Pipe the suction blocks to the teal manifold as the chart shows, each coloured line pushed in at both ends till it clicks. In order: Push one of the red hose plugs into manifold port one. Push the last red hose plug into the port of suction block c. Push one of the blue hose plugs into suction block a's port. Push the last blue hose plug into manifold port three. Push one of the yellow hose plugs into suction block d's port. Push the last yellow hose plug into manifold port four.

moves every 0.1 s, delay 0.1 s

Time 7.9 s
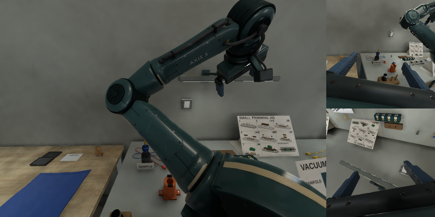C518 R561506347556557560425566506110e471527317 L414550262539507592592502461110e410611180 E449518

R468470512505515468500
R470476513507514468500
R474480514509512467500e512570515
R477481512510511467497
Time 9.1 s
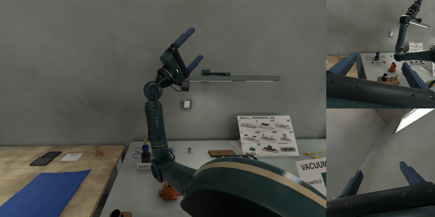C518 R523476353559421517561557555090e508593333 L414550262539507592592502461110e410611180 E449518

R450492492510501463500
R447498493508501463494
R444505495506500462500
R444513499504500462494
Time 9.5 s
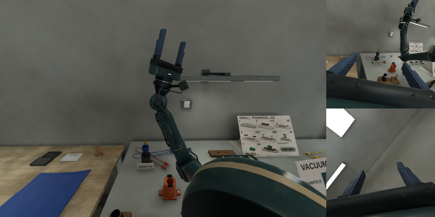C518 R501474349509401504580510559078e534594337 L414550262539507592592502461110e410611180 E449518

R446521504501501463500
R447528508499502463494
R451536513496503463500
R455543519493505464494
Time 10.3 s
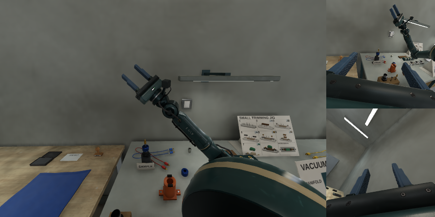C518 R463506362419445520555441559054e558590334 L414549262539507592592502461110e410611180 E449518

R497566538483513471500
R505567538482514473494
R513568537482514475500
R519567534481515478494
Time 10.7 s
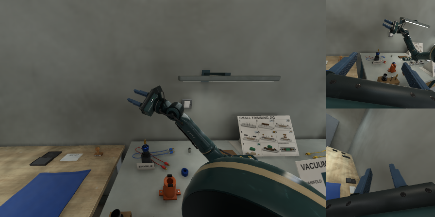C518 R462534378411490545541436565042e562591330 L414549262539507592592502461110e410611180 E449518

R525566530481515480500
R529566526480514482495
R532567521480513484500
R533567516480513486500
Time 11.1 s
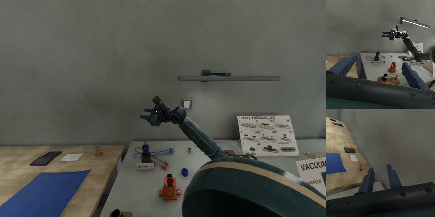C518 R472559389423524559538443573031e566592328 L414549262539507592592502461110e410611180 E449518

R534567510479512489500
R534566505479510491500
R534566499479509493500
R533564495479508496503
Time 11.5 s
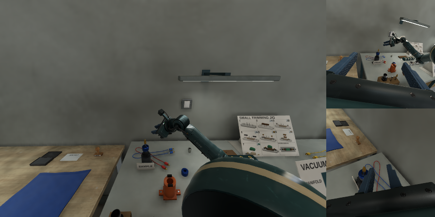C518 R488591394441557558544463582031e572596319 L414549262539507592592502461110e410611180 E449518

R534563491479508498500
R534560488480509499495
R532554486482509500500
R529546487484508501500
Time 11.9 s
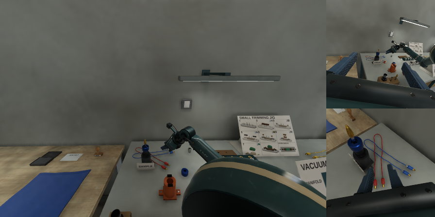C518 R503617390449574545554487583029e576602308 L414549262539507592592502461110e410611180 E449518

R522532490489505501500
R514520493493503501500
R507510497
R502503499499501500500
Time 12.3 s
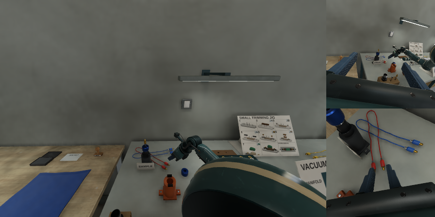C518 R511629386451579537560500580029e577604303 L414549262539507592592502461110e410611180 E449518

R500500500
hold
R499501501
R495504504
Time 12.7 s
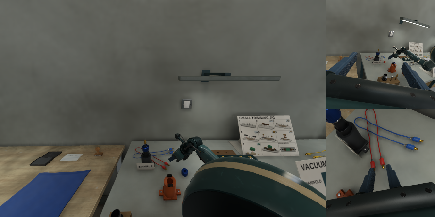C518 R511630386451579537560500580029e577604303 L414549262539507592592502461110e410611180 E449518

R489509509500499500500
R482516514500497500500
R479521517500497500500
R484522513500498500500
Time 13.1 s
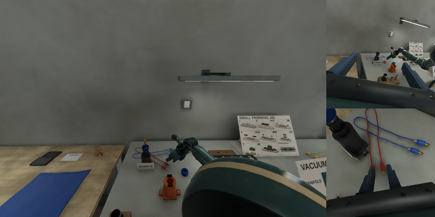C518 R505636391450579535558500582029e572604309 L414549262539507592592502461110e410611180 E449518

R491521507
R497519503501499500500
R499517501
R500514500
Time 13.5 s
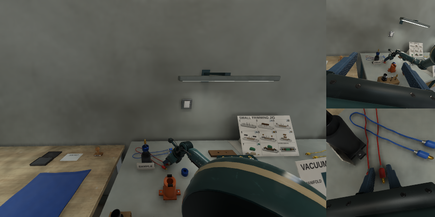C518 R502645393449579535557500583029e569606310 L414549262539507592592502461110e410611180 E449518

R500511500
R500507500
R500504500
hold
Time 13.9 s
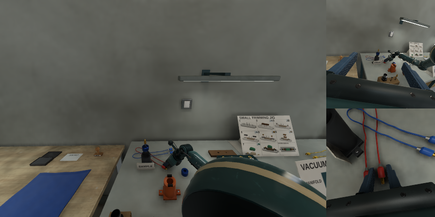C518 R502647394449579535556499583029e569607309 L414549262539507592592503461110e410611180 E449518

hold
hold
R500501500499500500500
R500500500499500500471
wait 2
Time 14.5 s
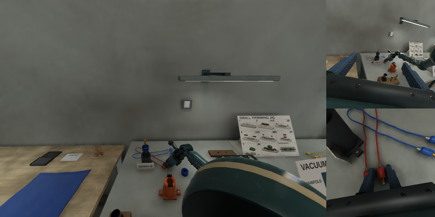C518 R503647393449579535556500583024e569607310 L414549262539507592592502461110e410611180 E449518

hold
hold
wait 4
R501498500
R505496500499499500500
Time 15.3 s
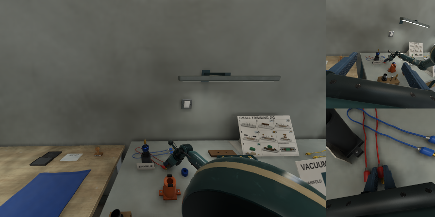C518 R503647393449579535556500583015e569607310 L414549262539507592592502461110e410611180 E449518

R513495500500496500500e505496500
R521496501500492500500e509493499
R530498500500487500500e512490501
R535499501500484500500
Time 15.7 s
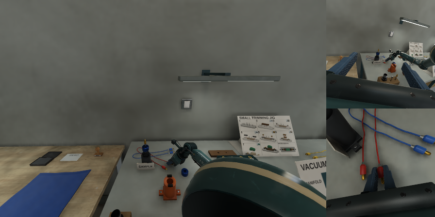C518 R511646393446579528547500588015e573604310 L414550262539507592592502461110e410611180 E449518

R537500500500483500500
R537500500500483500500
R537501500500483500500
R535501500500483500500
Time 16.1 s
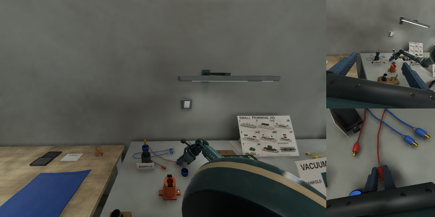C518 R527646393440579514524501597015e576598312 L414550262539507592592502461110e410611180 E449518

R530502500500487500500
R523503500500491499500
R514504500500495499500
R507504501
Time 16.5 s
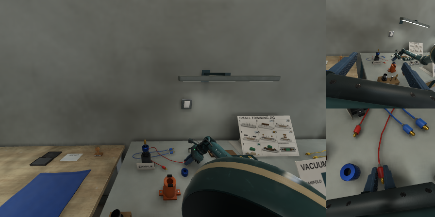C518 R537646394439579505509501600015e577595316 L414550262539507592592502461110e410611180 E449518

R503503500
R501501500500500500514
hold
hold
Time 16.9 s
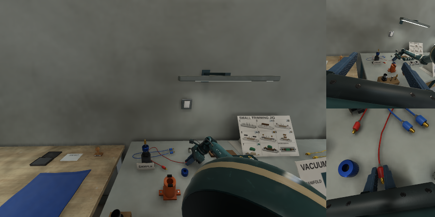C518 R538647394439579505509501600024e577595317 L414550262539507592592502461110e410611180 E449518

hold
R500499500
R500495500
R500490500500500498500
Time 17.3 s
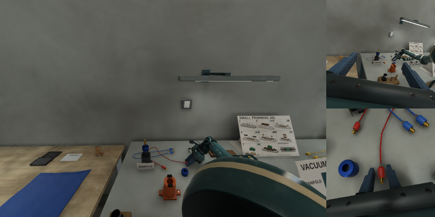C518 R538646394439579505509501600029e577594316 L414550262539507592592502461110e410611180 E449518

R500486500500500493500
R499483500499500486500e507487505
R499484501498500477500
R498488501497500470500
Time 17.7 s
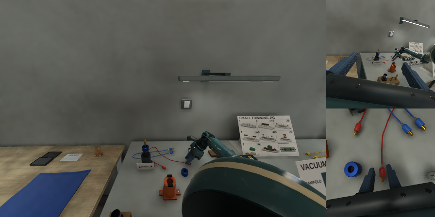C518 R537640394456590503509501600029e580589319 L414550262539507592592503461110e410611180 E449518

R498489500497499466500
R498488500497499466500
R499488500497500469500e481472530
R501489500497500472500e475492522
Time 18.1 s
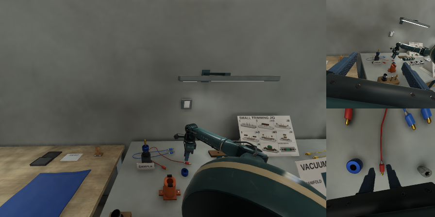C518 R537635394503600499509501600029e576574331 L414550262539507592592502461110e410611180 E449518

R501489500497500473500e469507518
R499488500497499471500e462514517
R497487500498499472500e462511516
R497488500499499478500e471502513
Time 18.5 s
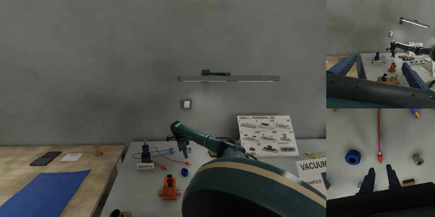C518 R537631394539592496509501600029e565577337 L414549262539507592592502461110e410611180 E449518

R499492500499500486500e482498509
R500496500499500493500e491498504
hold
hold
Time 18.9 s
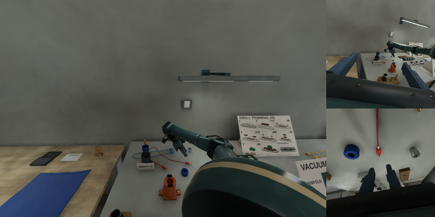C518 R537628394555583494509501600029e556577341 L414550262539507592592503461110e410611180 E449518

R499501500
hold
R500502500500501500500
R502507499500503499500e498500501
R504515499500505496500e493500503
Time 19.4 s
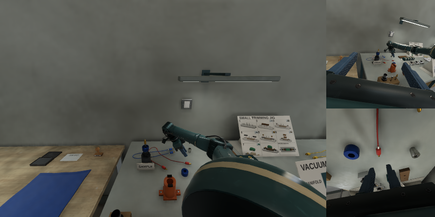C518 R537629394555583494510501599029e556577341 L414550262539507592592502461110e410611180 E449518

R507524500499508494500e486503504
R508530499499510493500e480509503
R506529499500509494500
R503525499500505496500
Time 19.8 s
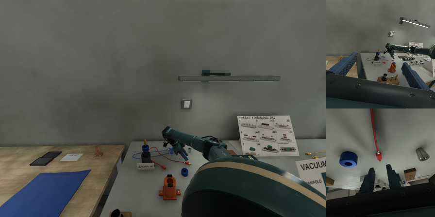C518 R540639393561578486522501597029e548580342 L414550262539507592592502461110e410611180 E449518

R502519500500502499500
R501515500
R500511500
R500508500
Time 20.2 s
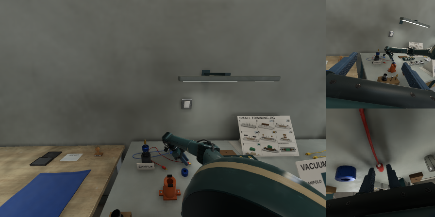C518 R541646393562577484526500597029e545583342 L414550262539507592592502461110e410611180 E449518

R500505500
R500506500
hold
hold
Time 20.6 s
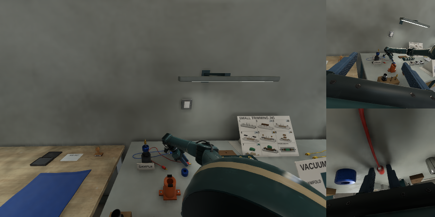C518 R541647394562577484526500597028e544583342 L414550262539507592592503461110e410611180 E449518

R500503501
R499501501499500500472
hold
hold
hold
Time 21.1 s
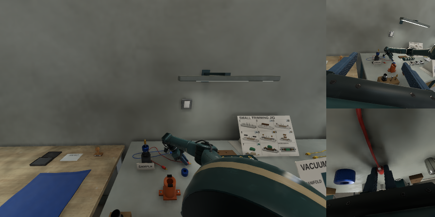C518 R541647394562576483526500597015e544583342 L414550262539507592592502461110e410611180 E449518

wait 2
R500500500
R500494500500500501500
R500486500
R501473500502501501500
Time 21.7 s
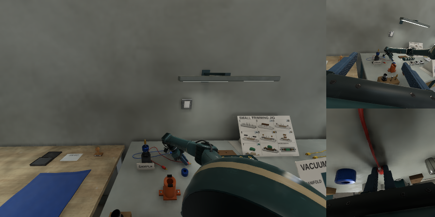C518 R540646394562577483525500597015e544583342 L414550262539507592592502461110e410611180 E449518

R502463500504503503500
R503458500508507506500
R505458501512511509500
R510463501517514513500
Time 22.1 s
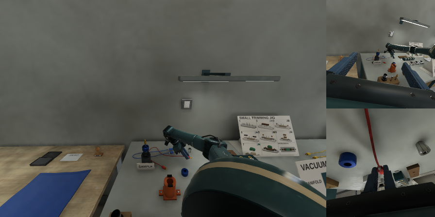C518 R541630394556582487532493594015e558573342 L414550262539507592592502461110e410611180 E449518

R516470501519516515500
R521476501520516515500
R523482501520516515500
R527488501520516516500e525410476
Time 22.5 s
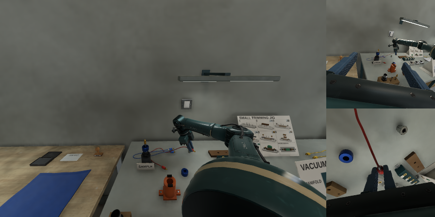C518 R548618394537593502554477581015e577548335 L414550262539507592592502461110e410611180 E449518

R532492500520516516500e517425471
R537495500521517517500
R539497500521518517500
R539498501521517517500
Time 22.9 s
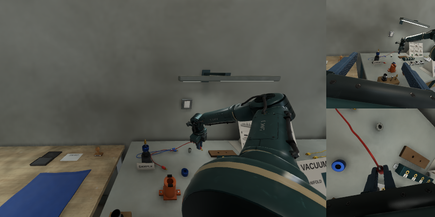C518 R562615394518595525578471556015e583522322 L414550262539507592592502461110e410611180 E449518

R538498501521517516500
R537498501521516515500e511487477
R535498502520515514500e515498477
R531499501517513513500e522511475
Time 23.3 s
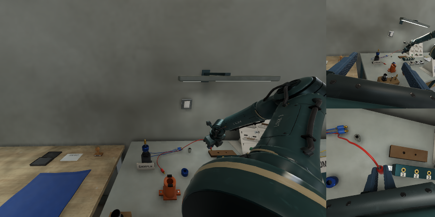C518 R577614394507588548593477530015e587516314 L414550262539507592592502461110e410611180 E449518

R527499500515512512500e529524470
R527501501514512510500e533536465
R530505501514511510500e531544463
R531509500513510509500
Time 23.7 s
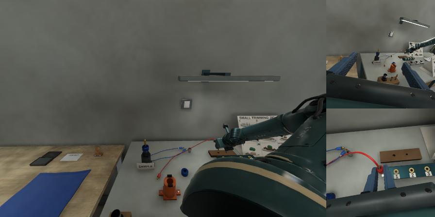C518 R591615394503574568599491506015e601530298 L414550262539507592592502461110e410611180 E449518

R529515499510508507500
R523520499506505504500
R515520499503502502500
R509517499
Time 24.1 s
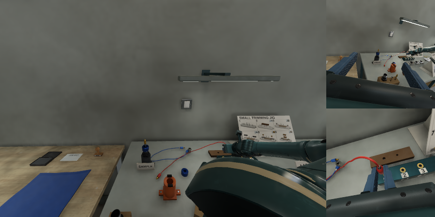C518 R601621393503565576600500496015e606543290 L414550262539507592592502461110e410611180 E449518

R504512500
R501507500
hold
hold
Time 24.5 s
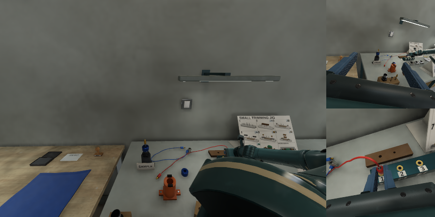C518 R603627393503564576600500495015e606549290 L414550262539507592592502461110e410611180 E449518

hold
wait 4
R499502502
R498504503
R498505503
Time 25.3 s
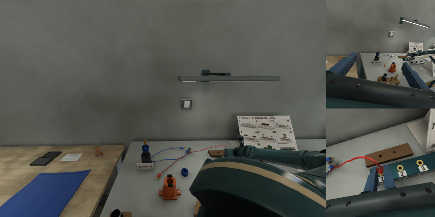C518 R603628394503564576600500495015e606550290 L414550262539507592592502461110e410611180 E449518

R499505503
R499504503
R498504503
R498505502
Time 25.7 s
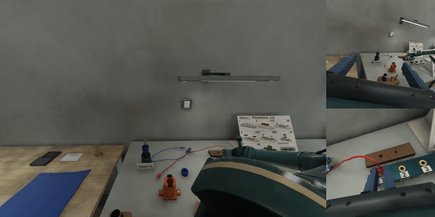C518 R602629395503564576600500495015e606552291 L414550262539507592592502461110e410611180 E449518

R498505502
R499505501
R500505500
R501506500
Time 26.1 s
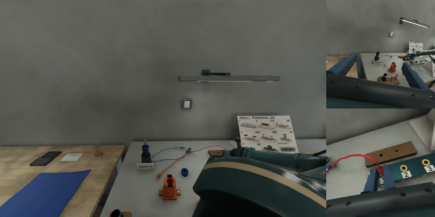C518 R602632395503564576600500495015e606554292 L414550262539507592592502461110e410611180 E449518

R500506500
R500506500
R501507500
R501508500
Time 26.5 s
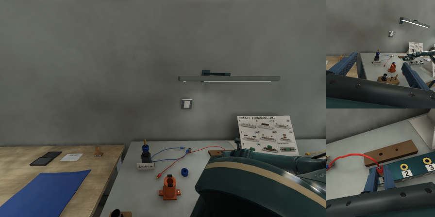C518 R602634396503564577600500495015e606556292 L414550262539507592592502461110e410611180 E449518

R501508500
R501509500
R501511500
R501513501
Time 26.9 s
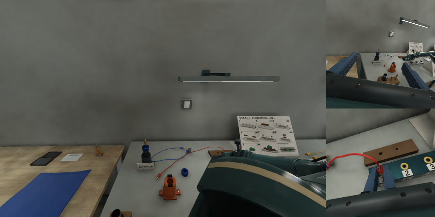C518 R602635396503563577600500495015e606559292 L414550262539507592592502461110e410611180 E449518

R501512501e499509499
R501501501499500500500e500497501
Re500492504
hold
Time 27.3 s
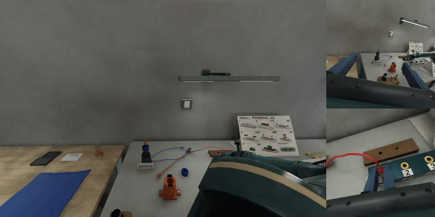C518 R602636395503564577600501496015e605559291 L414550262539507592592502461110e410611180 E449518

hold
hold
hold
R501500500499501500500
R501499500
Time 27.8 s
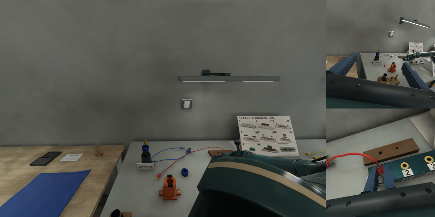C518 R602636395503564577600501496015e605559291 L414550262539507592592502461110e410611180 E449518

hold
hold
hold
R500499500500500500515
R500499500500500500508
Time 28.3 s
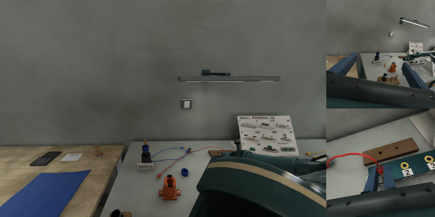C518 R602636395503565576600501495015e605558292 L414550262539507592592502461110e410611180 E449518

hold
hold
R499497497
R497493493
